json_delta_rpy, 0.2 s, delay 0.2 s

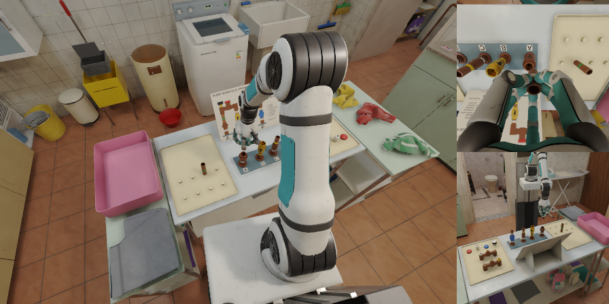R 551 -19 243, 0 1 -100, 69 73 0, 19, tips 0 -16 147, 17 -5 147, 11 15 147, -10 14 147, -15 -5 146. Base. Camera 13 172 978, 56 -12 -82, -20 -98 0

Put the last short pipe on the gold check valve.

{"arm": {"position": {"x": 13.1, "y": -38.0, "z": 2.4}, "grip": 0.03, "middle": {"middle_x": -1.1, "middle_y": -0.8, "middle_z": -1.4}, "ring": {"ring_x": 0.9, "ring_y": 2.0, "ring_z": 0.7}, "little": {"little_x": -0.7, "little_y": -1.2, "little_z": 1.6}}}
